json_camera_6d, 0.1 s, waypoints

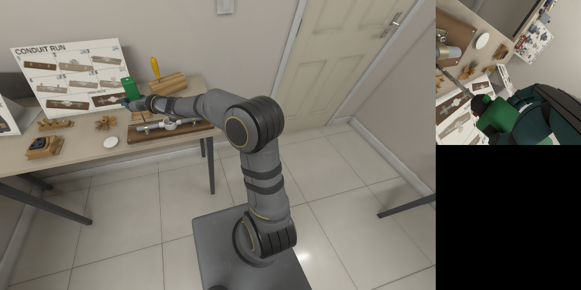R -315 -177 638, -48 -58 66, -87 38 -30, 36, tips 14 15 104, 20 64 105, 6 64 104. Base. Head -16 53. Camera 577, 0 -60 -80
{"arm": {"position": [-0.315, -0.177, 0.638], "rotation": [0.081, 0.719, 0.690, -0.874, 0.384, -0.299], "gripper": 0.036, "thumb": [0.014, 0.015, 0.104], "index": [0.020, 0.064, 0.105], "middle": [0.006, 0.064, 0.104]}, "base": [0.000, 0.000, 0.000], "head": [-0.272, 0.923]}

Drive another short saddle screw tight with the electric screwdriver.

{"arm": {"position": [-0.315, -0.185, 0.626], "rotation": [0.079, 0.720, 0.690, -0.878, 0.378, -0.294], "gripper": 0.023, "thumb": [0.015, 0.040, 0.097], "index": [0.019, 0.050, 0.102], "middle": [0.005, 0.052, 0.102]}, "base": [0.000, 0.000, -0.001], "head": [-0.274, 0.923]}
